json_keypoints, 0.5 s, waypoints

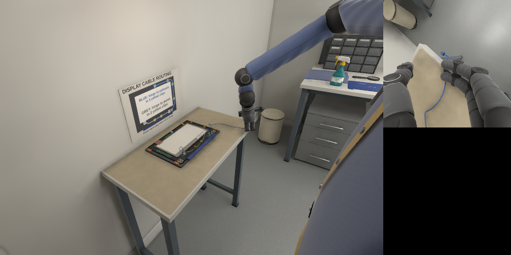R 644 -607 831, 9 -40 -91, -64 68 -36, 64, tips 0 -91 176, 15 -4 167, -15 -4 167. Base. Camera 164 330 1468, 61 -59 -52, -72 -70 -5
{"arm": {"points": [632.9, -559.6, 941.2, 670.6, -635.6, 846.5, 616.7, -578.5, 816.5], "thumb": [0.0, -90.6, 176.1], "index": [15.2, -3.8, 166.8], "middle": [-15.2, -4.4, 167.2]}, "base": [0.0, 0.0, 0.000]}

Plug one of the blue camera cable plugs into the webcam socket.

{"arm": {"points": [634.4, -560.9, 944.9, 671.7, -637.9, 850.5, 616.4, -579.7, 820.2], "thumb": [0.0, -91.3, 176.4], "index": [15.2, -3.8, 167.2], "middle": [-15.2, -2.0, 168.3]}}
